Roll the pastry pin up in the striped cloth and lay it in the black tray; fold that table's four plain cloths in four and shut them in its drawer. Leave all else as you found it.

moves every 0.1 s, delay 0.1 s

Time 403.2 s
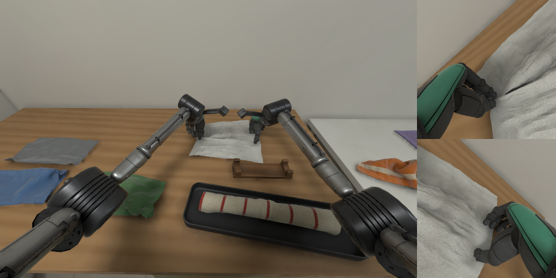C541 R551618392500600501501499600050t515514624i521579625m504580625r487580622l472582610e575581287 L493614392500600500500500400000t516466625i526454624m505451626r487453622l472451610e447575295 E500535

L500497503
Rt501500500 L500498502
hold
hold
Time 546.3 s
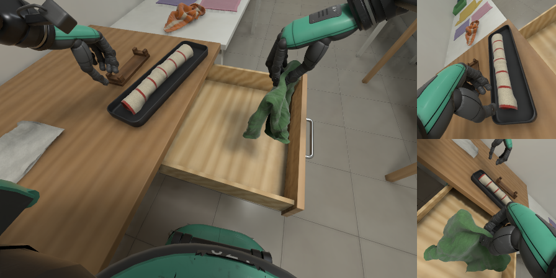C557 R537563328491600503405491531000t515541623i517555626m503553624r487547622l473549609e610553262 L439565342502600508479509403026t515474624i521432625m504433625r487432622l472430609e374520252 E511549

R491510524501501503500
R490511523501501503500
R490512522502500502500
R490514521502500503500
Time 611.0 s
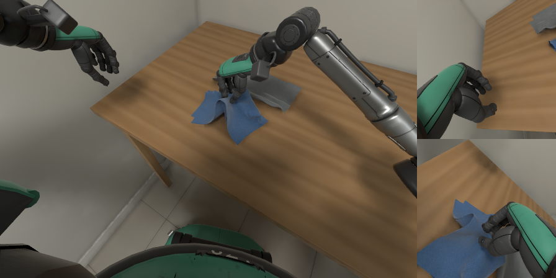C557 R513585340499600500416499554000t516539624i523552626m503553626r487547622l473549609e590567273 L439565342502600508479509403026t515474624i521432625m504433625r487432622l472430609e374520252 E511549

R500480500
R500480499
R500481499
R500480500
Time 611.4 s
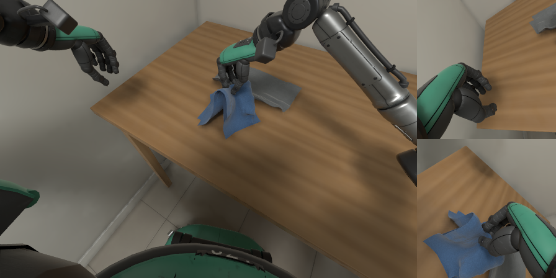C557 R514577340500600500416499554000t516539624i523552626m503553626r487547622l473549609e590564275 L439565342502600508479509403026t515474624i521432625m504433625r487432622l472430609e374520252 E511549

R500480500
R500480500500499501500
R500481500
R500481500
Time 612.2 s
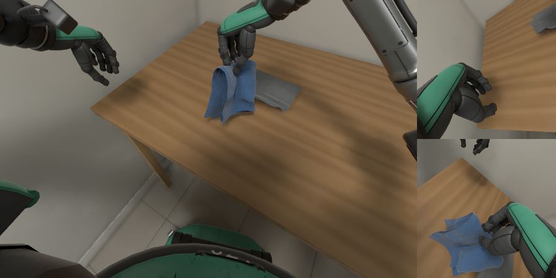C557 R514562340499600500415499553000t516539624i523552626m503553626r487547622l473549609e588557280 L439565342502600508479509403026t515474624i521432625m504433625r487432622l472430609e374520252 E511549

R500493500
R500496499
hold
R501499500
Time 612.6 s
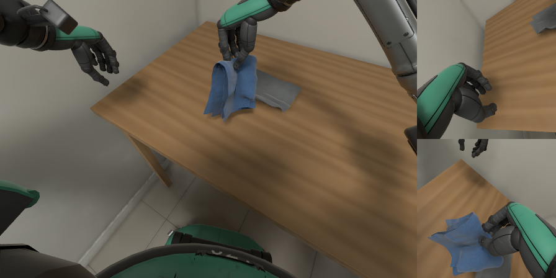C557 R513561340499600500415499553000t516539624i523552626m503553626r487547622l473549609e588556280 L439565342502600508479509403026t515474624i521432625m504433625r487432622l472430609e374520252 E511549

hold
hold
hold
hold
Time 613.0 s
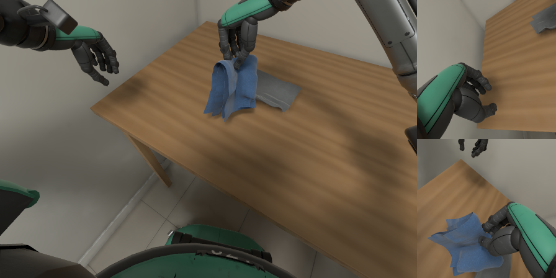C557 R514560340499600500415499553000t516539624i523552626m503553626r487547622l473549609e588556280 L439565342502600508479509403026t515474624i521432625m504433625r487432622l472430609e374520252 E511549

hold
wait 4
R503497498501499501500
R507494496501498501500
R511491494501497501500
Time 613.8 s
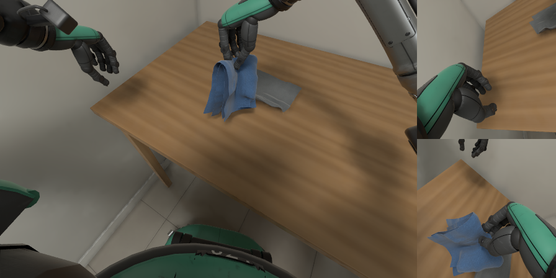C557 R515560340498600501415498553000t516539624i523552626m503553626r487547622l473549609e589556279 L439565342502600508479509403026t515474624i521432625m504433625r487432622l472430609e374520252 E511549

R513490493501496501500
R514489493501496501500
R514489493500496502500
R512490494500496501500
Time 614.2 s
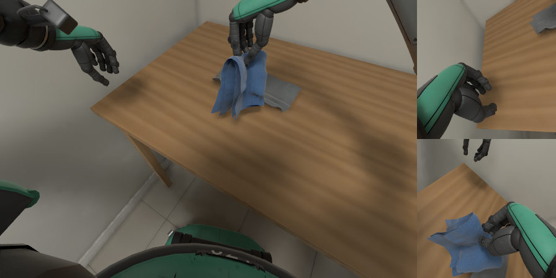C557 R520556337496600503412496548000t516539624i523552626m503553626r487547622l473549609e593556277 L439565342502600508479509403026t515474624i521432625m504433625r487432622l472430609e374520252 E511549

R509493495500497501500
R505496497
hold
R500499500
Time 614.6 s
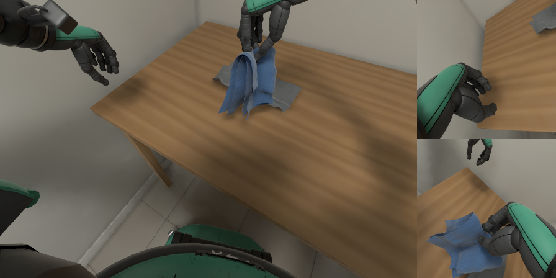C557 R523553335495600502411494545000t516539624i523552626m503553626r487547622l473549609e594555276 L439565342502600508479509403026t515474624i521432625m504433625r487432622l472430609e374520252 E511549

hold
hold
hold
B500500499
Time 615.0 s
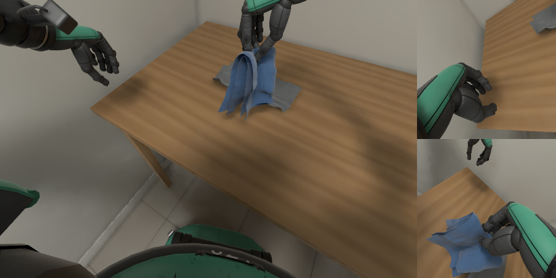C557 R523553336495600502411494545000t516539624i523552626m503553626r487547622l473549609e594555276 L439565342502600508479509403026t515474624i521432625m504433625r487432622l472430609e374520252 E511549

B500500495
B500500489
B500500482
B500500476
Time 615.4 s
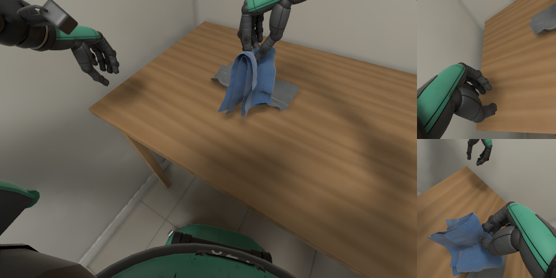C557 R523553336495600502411494545000t516539624i523552626m503553626r487547622l473549609e595555276 L439565342502600508479509403026t515474624i521432625m504433625r487432622l472430609e375520253 E511549

B500500470
B500500465
B500500459
B500501454
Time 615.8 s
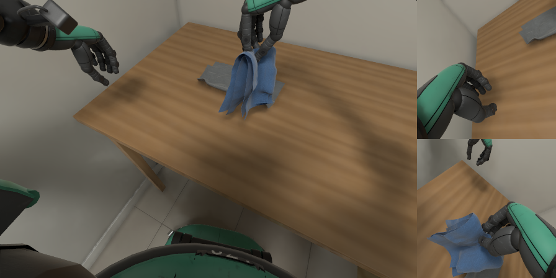C557 R523553336495600502411494545000t516539624i523552626m503553626r487547622l473549609e595555275 L439565342502600508479509403026t515474624i521432625m504433625r487432622l472430609e375520254 E511549

B501501448
B501500443
B500500439
B500500435
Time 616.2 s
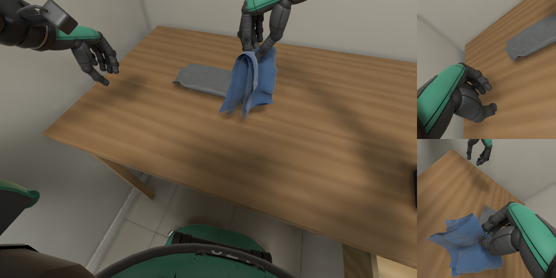C557 R523553336495600502411495545000t516539624i523552626m503553626r487547622l473549609e596555274 L439565342502600508479509403026t515474624i521432625m504433625r487432622l472430609e375520255 E511549

B500500430
B500500427
B500501424
B501501421
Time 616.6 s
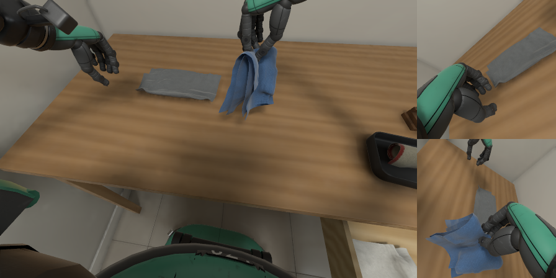C557 R523553336495600502411494545000t516539624i523552626m503553626r487547622l473549609e596555274 L439565342502600508479509403026t515474624i521432625m504433625r487432622l472430609e375520256 E511549

B501501417
B500500415
B500500414
B500500413
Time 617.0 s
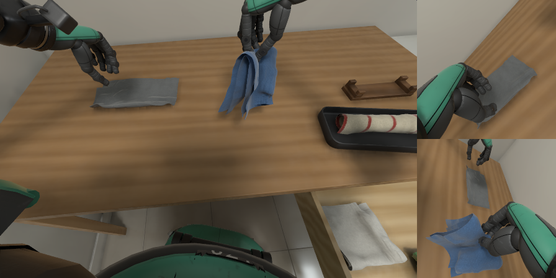C557 R523553335495600502411494545000t515539624i523552626m503553626r487547622l473549609e596555273 L439566342502600508479508403026t515474624i521432625m504433625r487432622l472430609e376520256 E511549

B501501412
B501501412
B501500412
B500500412
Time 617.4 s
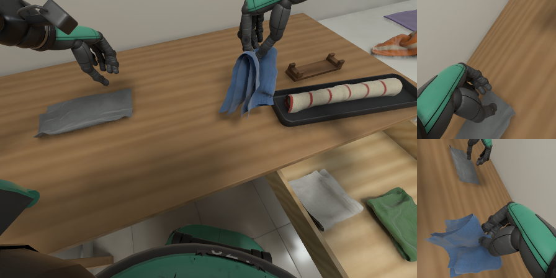C557 R523553336495600502411494545000t515539624i523552626m503553626r487547622l473549609e596555273 L439565342502600508479509403026t515474624i521432625m504433625r487432622l472430609e376520256 E511549

B500500412
B500501413
B500500416
B500500418
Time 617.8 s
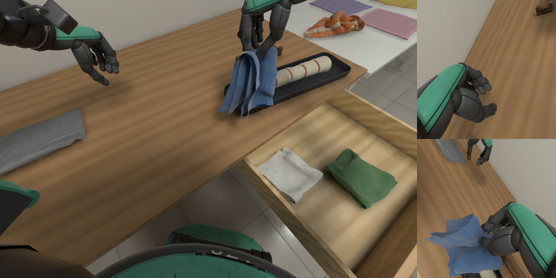C557 R523553336495600502411494545000t515539624i523552626m503553626r487547622l473549609e596555274 L439565342502600508479509403026t515474624i521432625m504433625r487432622l472430609e375520256 E511549

B501500420
B501501423
B500501427
B500500430
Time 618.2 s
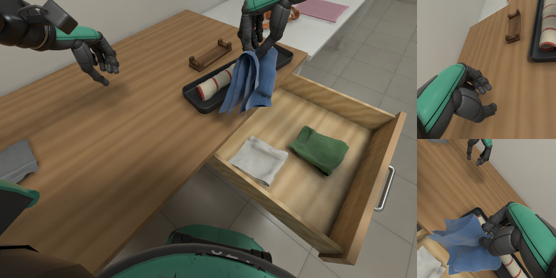C557 R523553336495600502411494545000t515539624i523552626m503553626r487547622l473549609e595555274 L439565342502600508479509403026t515474624i521432625m504433625r487432622l472430609e375520255 E511549

B500500434
B500500438
B500501443
B501501448
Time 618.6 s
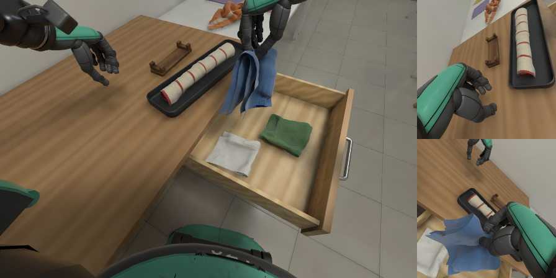C557 R523553336495600502411494545000t515539624i523551626m503553626r487547622l473549609e595555274 L439565342502600508479509403026t515474624i521432625m504433625r487432622l472430609e375520254 E511549

B501500453
B500500459
B500500464
B500500470
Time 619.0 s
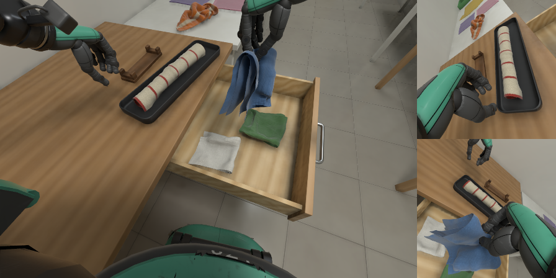C557 R523553335495600502411494545000t515539623i523551626m503553626r487547622l473549609e595555275 L439565342502600508479509403026t515474624i521432625m504433625r487432622l472430609e375520253 E511549

B500500476
B500500482
B500500488
B500500494
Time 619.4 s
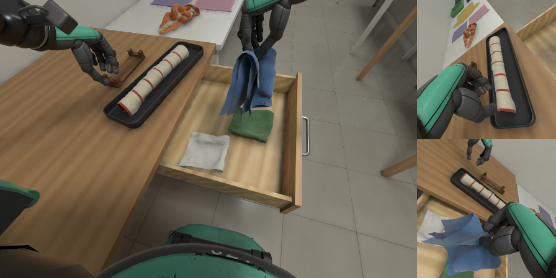C557 R523553336495600502411494545000t515539623i523551626m503553626r487547622l473549609e594555276 L439565342502600508479509403026t515474624i521432625m504433625r487432622l472430609e374520252 E511549

hold
hold
hold
hold
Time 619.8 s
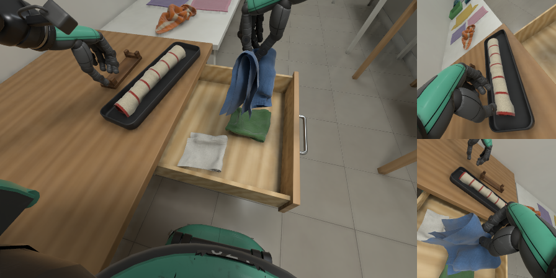C557 R523553336495600502411494545000t515539623i523551626m503553626r487547622l473549609e594555276 L439565342502600508479509403026t515474624i521432625m504433625r487432622l472430609e374520252 E511549

hold
hold
hold
hold
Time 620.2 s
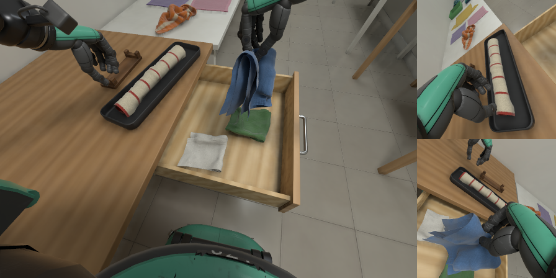C557 R523553336495600502411494545000t515539623i523551626m503553626r487547622l473549609e594555276 L439565342502600508479509403026t515474624i521432625m504433625r487432622l472430609e374520252 E511549

hold
hold
R499502502500500501500
R498505504501499501500
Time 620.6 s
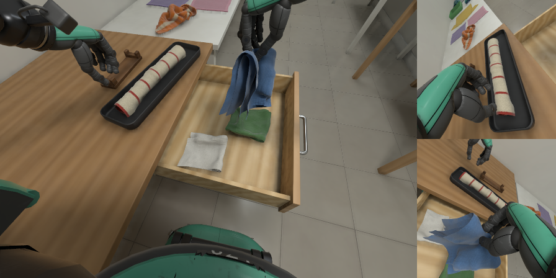C557 R523553336495600502411494545000t515539623i523551626m503553626r487547622l473549609e594555276 L439565342502600508479509403026t515474624i521432625m504433625r487432622l472430609e374520252 E511549

R497508507501499502500
R495510510501499503500
R494513512502499504500
R493515514503498505500
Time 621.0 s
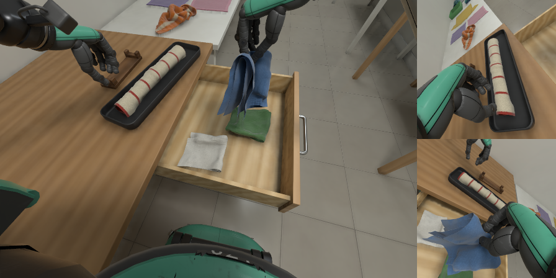C557 R521557339491600504410491544000t515539623i523551626m503553626r487547622l473549609e593558276 L439565342502600508479509403026t515474624i521432625m504433625r487432622l472430609e374520252 E511549

R492517516503498505500
R492519517503498506500
R491519518503497506500
R491519518503497506500
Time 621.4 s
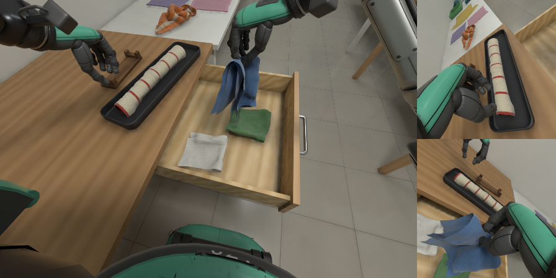C557 R518564346483598507410482540000t515539623i523551626m503553626r487547622l473549609e589563276 L439565342502600508479509403026t515474624i521432625m504433625r487432622l472430609e374520252 E511549

R491520516503498506500
R490521515503499507500
R490521514503499508500
R490522513504498509500
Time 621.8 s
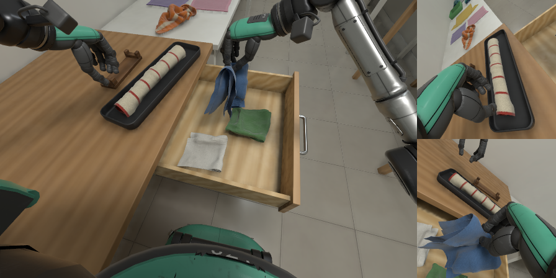C557 R513573353474596511411472537000t515539623i523551626m503553626r487547622l473549609e585568276 L439565342502600508479509403026t515474624i521432625m504433625r487432622l472430609e374520252 E511549

R490523512504498509500
R489522512504498509500
R489522512503499509500
R488522513503499509500
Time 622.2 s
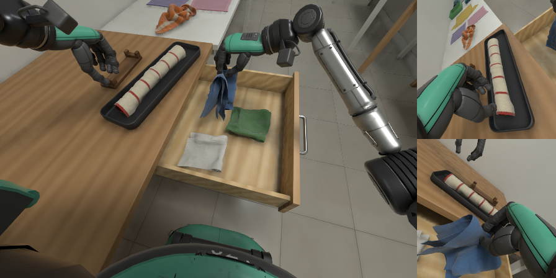C557 R508582359461591515415459532000t515539623i523551626m503553626r487547622l473549609e580575274 L439565342502600508479509403026t515474624i521432625m504433625r487432622l472430609e374520252 E511549

R487522512503499509500
R486521511504499509500
R485520511504500509500
R484518511504500509500
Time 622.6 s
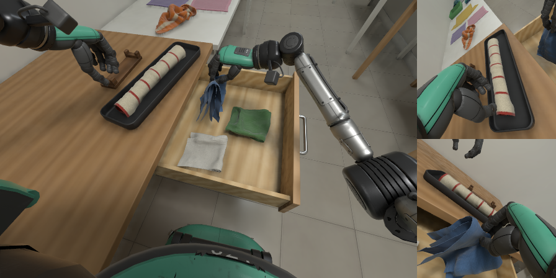C557 R502591364449584518421446529000t515539623i523551626m503553626r487547622l473549609e572579274 L439565342502600508479509403026t515474624i521432625m504433625r487432622l472430609e374520252 E511549

R484518509503500509500
R485516509503500508500
R486514508503500507500
R489511506502500506500
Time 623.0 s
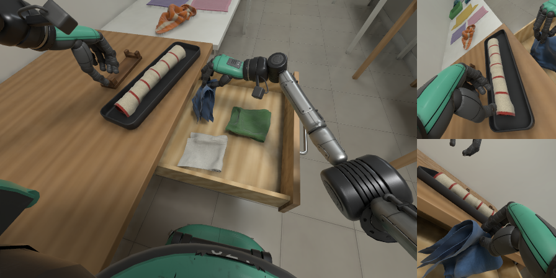C557 R495598369439576522428436526000t515539623i523551626m503553626r487547622l473549609e563580275 L439565342502600508479509403026t515474624i521432625m504433625r487432622l472430609e374520252 E511549

R492509504502500505500
R494506503e496497503
hold
hold
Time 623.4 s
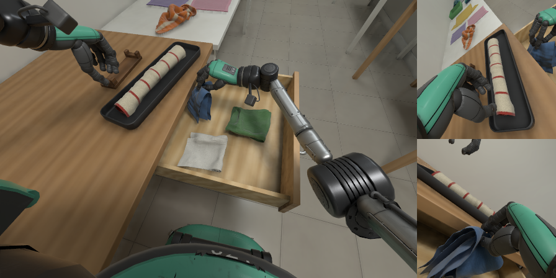C557 R492601371435572523432431524000t515539623i523551626m503553626r487547622l473549609e560579276 L439565342502600508479509403026t515474624i521432625m504433625r487432622l472430609e374520252 E511549

R500499500500500501500
R500500500
hold
hold
